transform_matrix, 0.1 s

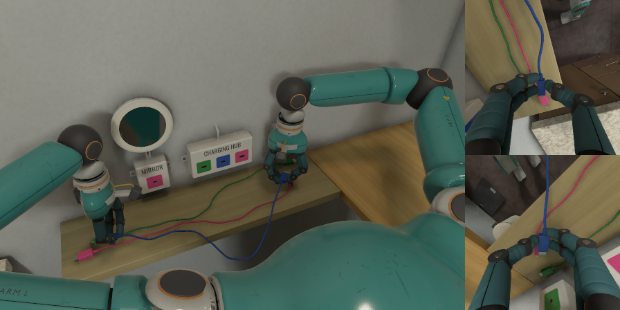R 435 -83 62, -1 1 -100, 55 83 0, 11, tips 0 -13 144, 12 13 146, -12 16 146. L 381 340 63, -2 0 -100, -96 28 2, 5, tips 0 10 145, 12 -12 146, -12 -12 146. Base. Camera -145 229 641, 75 -23 -62, -30 -95 -1
right matrix: -0.834 0.552 -0.006 0.435 0.552 0.834 0.005 -0.083 0.008 0.001 -1.000 0.062; gripper: 0.011; thumb: 0.000 -0.013 0.144; index: 0.012 0.013 0.146; middle: -0.012 0.016 0.146
left matrix: -0.279 -0.960 -0.018 0.381 -0.960 0.279 -0.003 0.340 0.008 0.016 -1.000 0.063; gripper: 0.005; thumb: 0.000 0.010 0.145; index: 0.012 -0.012 0.146; middle: -0.012 -0.012 0.146
base: 0.000 0.000 0.000

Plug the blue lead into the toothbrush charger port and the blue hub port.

right matrix: -0.915 0.403 -0.006 0.437 0.403 0.915 0.014 -0.058 0.011 0.010 -1.000 0.070; gripper: 0.000; thumb: 0.000 0.002 0.138; index: 0.012 0.003 0.142; middle: -0.012 0.003 0.141
left matrix: -0.517 -0.856 -0.012 0.389 -0.856 0.517 0.002 0.345 0.005 0.012 -1.000 0.071; gripper: 0.000; thumb: 0.000 -0.006 0.137; index: 0.012 0.001 0.141; middle: -0.012 0.001 0.141
